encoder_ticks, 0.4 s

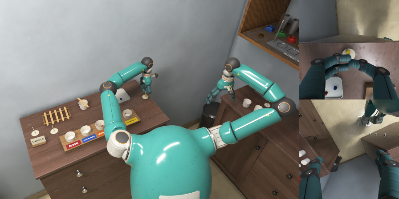R joints 55 132 -3 120 -40 98 126, 283 -336 210, 0 0 -100, 0 100 0, 126, tips 0 -75 146, 12 74 147, -12 74 147. L joints 115 38 -73 71 -82 96 -103, 563 38 52, 0 0 -100, -95 -31 0, 0, tips 0 7 129, 12 -4 130, -12 -6 130. Torso joints 431. Base. Camera -595 227 1099, 71 -13 -69, -15 -99 4
2672,3550,2010,3412,1593,3166,3478,126,0,-75,146,12,74,147,-12,74,147,3362,2477,1216,2852,1119,3144,875,0,0,7,129,12,-4,130,-12,-6,130,431,0,0,2048

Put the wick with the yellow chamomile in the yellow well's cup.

2674,3549,2008,3412,1593,3167,3477,126,0,-75,146,12,74,147,-12,74,147,3371,2463,1210,2831,1119,3159,870,0,0,7,129,12,-3,130,-12,-5,130,431,0,0,2048
